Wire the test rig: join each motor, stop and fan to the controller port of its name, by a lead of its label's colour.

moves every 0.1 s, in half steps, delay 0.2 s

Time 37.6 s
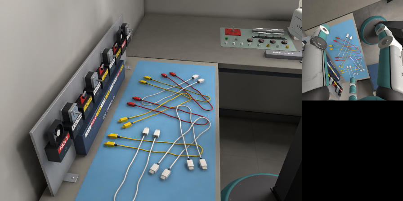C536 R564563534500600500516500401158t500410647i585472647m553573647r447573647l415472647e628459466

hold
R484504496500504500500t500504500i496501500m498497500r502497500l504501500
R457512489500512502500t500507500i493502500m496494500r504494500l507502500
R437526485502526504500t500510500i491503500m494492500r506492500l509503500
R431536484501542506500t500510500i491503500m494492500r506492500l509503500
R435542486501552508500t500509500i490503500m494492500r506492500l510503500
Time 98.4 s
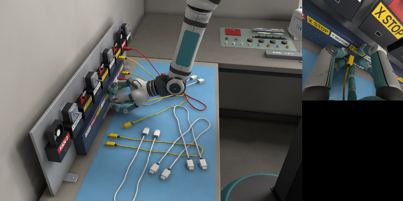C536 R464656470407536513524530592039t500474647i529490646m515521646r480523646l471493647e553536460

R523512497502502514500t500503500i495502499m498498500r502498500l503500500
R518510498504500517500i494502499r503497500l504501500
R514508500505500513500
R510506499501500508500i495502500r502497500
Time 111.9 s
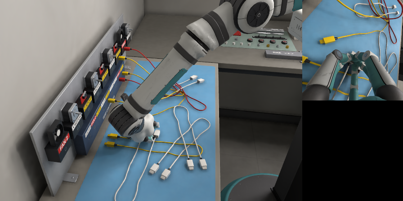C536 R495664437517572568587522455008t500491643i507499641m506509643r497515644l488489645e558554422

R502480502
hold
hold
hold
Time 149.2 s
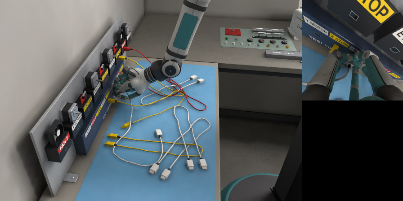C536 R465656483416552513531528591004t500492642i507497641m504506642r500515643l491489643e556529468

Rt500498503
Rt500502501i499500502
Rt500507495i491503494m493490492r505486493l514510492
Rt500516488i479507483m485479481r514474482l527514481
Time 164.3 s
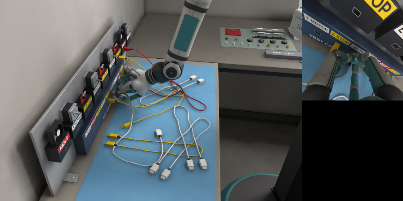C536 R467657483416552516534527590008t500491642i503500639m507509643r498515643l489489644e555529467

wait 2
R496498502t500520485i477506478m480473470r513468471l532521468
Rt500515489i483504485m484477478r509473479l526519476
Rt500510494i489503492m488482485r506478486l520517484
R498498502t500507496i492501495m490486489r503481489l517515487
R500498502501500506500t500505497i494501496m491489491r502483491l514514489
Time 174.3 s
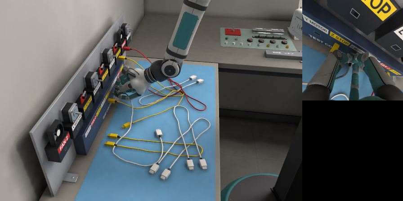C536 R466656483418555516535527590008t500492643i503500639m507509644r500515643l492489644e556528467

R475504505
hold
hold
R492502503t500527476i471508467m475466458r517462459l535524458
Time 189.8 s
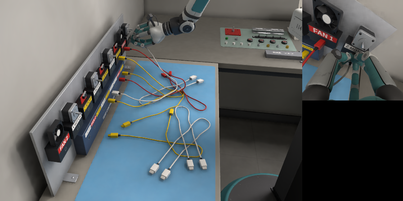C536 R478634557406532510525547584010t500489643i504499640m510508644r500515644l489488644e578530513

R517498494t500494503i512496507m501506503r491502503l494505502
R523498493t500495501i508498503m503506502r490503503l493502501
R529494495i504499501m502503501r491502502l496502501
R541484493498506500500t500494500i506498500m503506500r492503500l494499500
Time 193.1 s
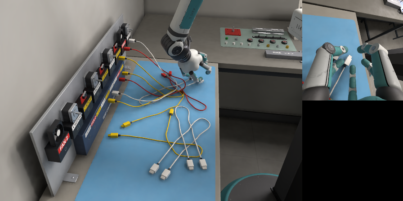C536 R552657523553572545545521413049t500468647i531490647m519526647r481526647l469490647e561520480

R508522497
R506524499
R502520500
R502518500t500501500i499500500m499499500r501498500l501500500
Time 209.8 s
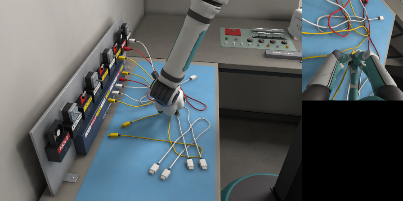C536 R519660465513572568589522461004t500492643i508497642m505507643r497513645l489491645e557524433

hold
R482480482502484502500
R462462461503464506500
R450464444507446507500
R445478439509432507500
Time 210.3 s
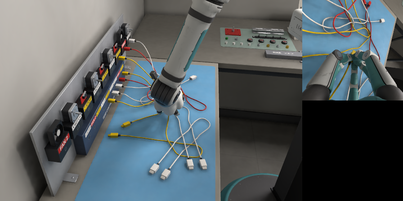C536 R514656460502571570593524473004t500492643i508497642m505507643r497513645l489491645e559521430

R441488437509424505500
R442494441508424503500
R442498441506424503500
R438502441504422500500
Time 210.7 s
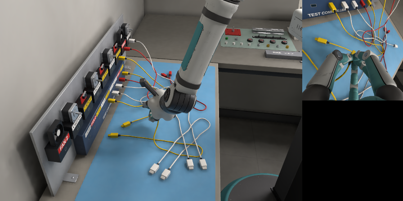C536 R502652448468566567594527519004t500492643i508497642m505507643r497513645l489491645e562519423

R435506436502422500500
R431512434502424500500
R429520433502432500500
R433528438500442502500
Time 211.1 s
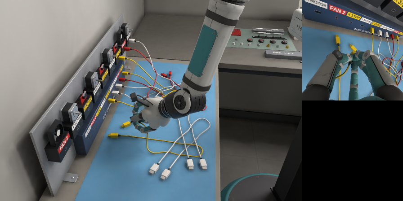C536 R487653434436564542569526567004t500492643i508497642m505507643r497513645l489491645e563518422

R449536454500460502500
R471540472500478502500
R487534488
R496524500
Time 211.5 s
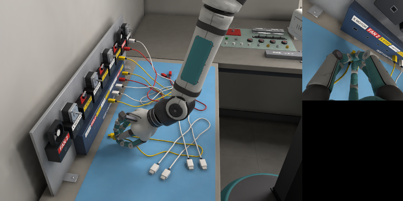C536 R474660421425564517541525588004t500492642i508497642m505507643r497513645l489491645e560525424

R500516504
R502512504
hold
R502502502
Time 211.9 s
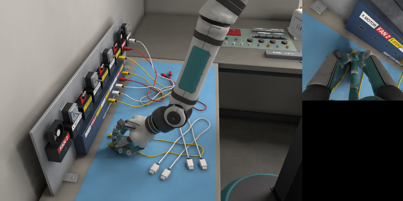C536 R473666420424563515539525589004t500492642i508497642m505507643r497514645l489491645e559532424

hold
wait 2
Rt500508495i487504492m492489491r507484490l515509490
Rt500501499i499500499m499499499r501498499l502501499
Rt500499500i501500500m500501500r499500500l499500500
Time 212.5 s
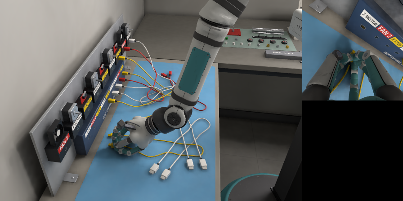C536 R473666420424563515539525589004t500492642i508497642m506507643r497514645l489491645e558533424

Rm500501500
Rt500500499m500500499r499500499l499500499
Rt500500499i500500499m500501499
Rt500497499i503499499m502503499r497503499l496499499
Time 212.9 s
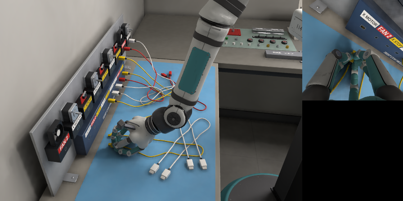C536 R472666420424563515539525589009t500489643i511496643m507508643r497516646l488490646e558533424

Rt500490502i509497502m506509502r491506500l489500501
Rt500485503i514496503m508512503r486511501l483499501
Rt500486503m507511503r484513502l481499502
Rt500492502i508498502m505507502r483513504l480499503
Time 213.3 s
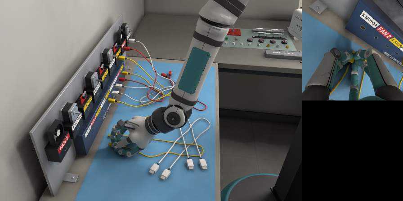C536 R472666420424563515539525589014t500486643i514495643m510511643r496516644l486489644e558533424

Rt500496501i504499501m502504501r483513504l480500504
R512512503i502499501r482512505l480500505
Rr482512505l480500505
R514514504r481512506l480499506
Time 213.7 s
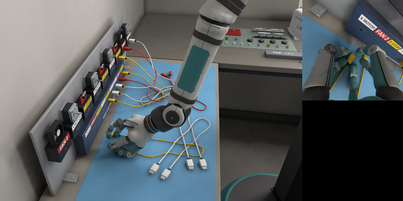C536 R471664420424563515539526589036t500472646i526492646m516522646r489520642l479491643e558532424

R516512504i501500500r481512506l480499505
R516512504r481512505l480498505
R516510504r482512504
R514508502r483512504l483499504
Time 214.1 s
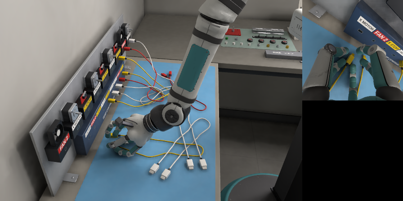C536 R471663420424563515539526589040t500471646i527491646m516523646r485522645l473491645e558531424

R514504502
R512498503l486500503
R512490503r487509503
R510484503r490507503l491500502
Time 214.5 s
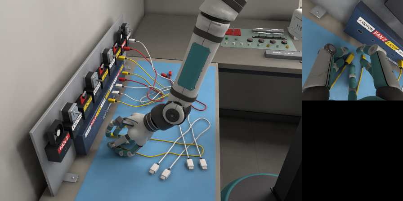C536 R471663420424563515539525589043t500471646i528491646m516523646r480525647l469490647e559530424

R506476503r494504502l496500501
R502476502r498500501l505500499
Rr509494498l512501497
R502494502r512492497l512501497
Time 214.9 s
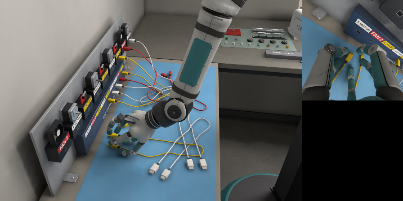C536 R473659420424563515539525589051t500471646i528491646m516523646r470532650l458490650e560526424

Rr511493497l509500498
hold
hold
R503482523500488500500
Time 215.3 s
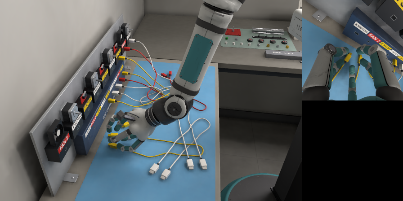C536 R473658420424563515539525589043t500471646i528491646m516523646r480525648l470491647e560525424

R507468541500474498500
R510470552500466498500
R510482550498462498500
R511490544498460496500
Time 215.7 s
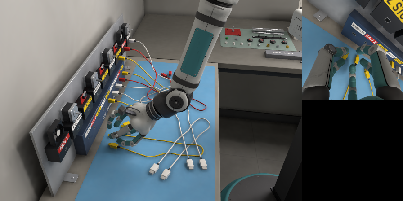C536 R473654424423564509531525592041t500471646i528491646m516523646r483524647l472491647e559520429

R509494541498460496500
R508496539498460496500
R510498539498460496500
R509500541501460494500
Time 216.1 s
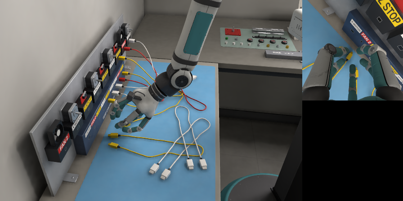C536 R475652432426565487504525597041t500471646i528491646m516523646r483524647l472491647e558515445

R509506545505458494500
R509514543507462495500
R510524535507470495500
R507526525505480494500
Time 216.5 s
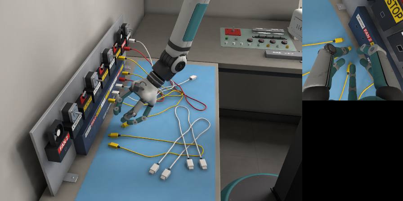C536 R477652441435568467477524594041t500471646i528491646m516523646r483524647l472491647e558516459

R505516513502490496500
hold
hold
hold
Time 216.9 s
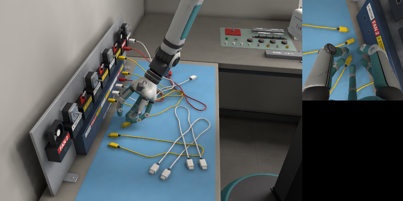C536 R478657446444572459463522590041t500471646i528491646m516523646r483524647l472491647e557520465

hold
R502498498
R502496496
hold
hold
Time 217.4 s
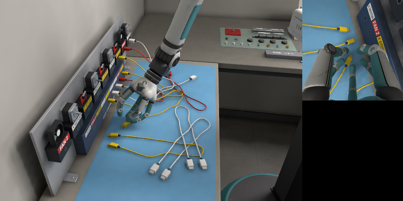C536 R478657446444572459463522590041t500471646i528491646m516523646r483524647l472491647e557520465

hold
R497508508
R493518511
R495524509
R502522504
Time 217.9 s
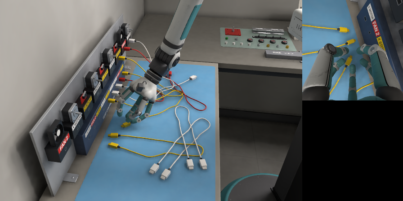C536 R478658446444572460463522590041t500471646i528491646m516523646r483524647l472491647e557521465

R502520500
R502518500t500501500i499500500m500500501r502498500l502501500
R504512500t500505500i495501500m498497501r504495500l505502500
R506508503t500508500i492502500m496494500r504493500l507503500
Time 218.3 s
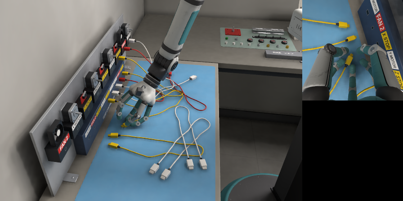C536 R477663447444572459463522590041t500471646i528491646m516523646r483524647l472491647e556526466

R504506502t500510500i490503500m494491500r505492500l509504500
R504504502t500510500i489504500m493491499r502495500l509505500
R504504502t500505500i495502500m497495500r498500500l498501500
R506504503t500502500i497501500m498498500r498498500l499502500
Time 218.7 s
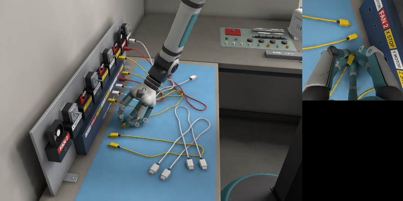C536 R478665448444572460463522590027t500479647i521493647m513518647r489518647l480491646e556527466

R506504503t500504497i493502495m496494495r503491496l507506495
R506504503t500512492i483505488m489485488r509482489l518510489
Rt500518487i475508480m484478480r514475481l526513481
Rt500514490i481507485m488483485r511477482l523513483
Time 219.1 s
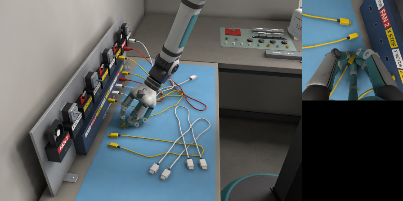C536 R478666448444572459463522590016t500485646i514495646m509512646r493516646l484491646e556528467

R502494500t500514491i480507485m487482484r512475481l524514481
R504490500
R502482500r511476481
R502474500t500513491
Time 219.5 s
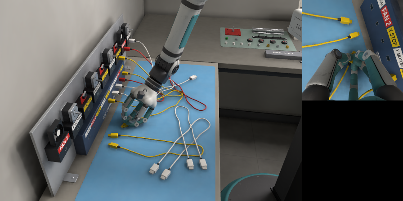C536 R478666448444572459463522590005t500491642i508497641m505507642r496513644l488491644e556528467

R502470500
R502472500
R502482500
R502492500
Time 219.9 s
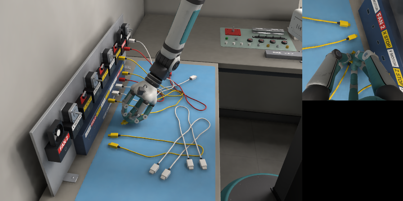C536 R479662448444572460463522590005t500491642i508497641m505507642r497513644l489490644e556524467

hold
hold
hold
hold
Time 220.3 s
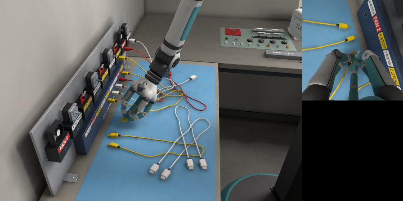C536 R478659448444572460463522590005t500491642i508497641m505507642r497513644l489490644e557522467

R504500502
hold
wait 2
R509478475500494502500
R519460442500484502500
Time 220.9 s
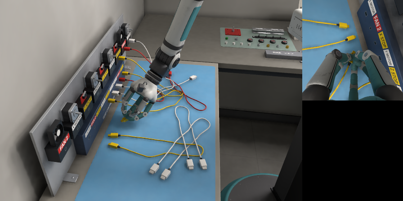C536 R479660449444572459463522590005t500491642i508497641m505507642r497513644l489490644e557522467

R525464406498472502500
R532482381494462501500
R533500367492456501500
R530512367492454503500
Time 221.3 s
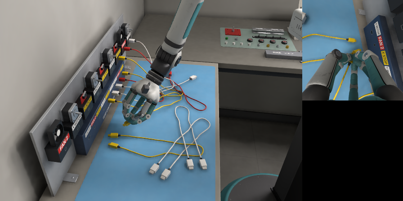C536 R483654433450571451450522584005t500491642i508497641m505507642r497513644l489490644e558517462

R524522380492458503500
R518528399494464503500
R509530425496476504500
R502530450498488504500
